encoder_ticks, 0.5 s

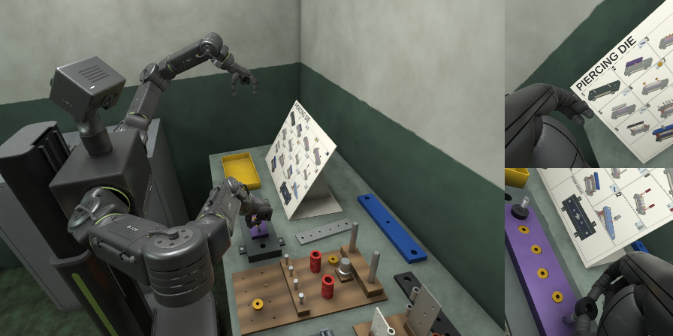R joints 114 51 -120 132 59 -50 64, 442 -110 71, 0 0 -100, 86 51 1, 9, tips 15 24 90, 15 53 92, 5 37 53, -8 35 47, -18 36 43. L joints 150 62 -121 99 -81 79 -148, 500 328 334, 0 0 -100, -100 0 0, 65, tips 13 0 104, 20 -78 105, 5 -78 105, -8 -34 56, -18 -33 50. Torso joints 610. Base. Camera 357 -743 680, 11 83 -54, 98 -19 -9
3342,2633,686,3554,2719,1478,2772,9,15,24,90,15,53,92,5,37,53,-8,35,47,-18,36,43,3760,2757,675,3169,1131,2946,368,65,13,0,104,20,-78,105,5,-78,105,-8,-34,56,-18,-33,50,610,0,0,2048

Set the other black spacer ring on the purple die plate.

3326,2642,684,3567,2662,1474,2795,0,14,30,88,16,45,88,5,37,53,-8,35,48,-18,36,43,3760,2757,675,3169,1131,2946,368,65,13,0,104,20,-79,105,5,-78,105,-9,-34,55,-17,-33,49,610,0,0,2048
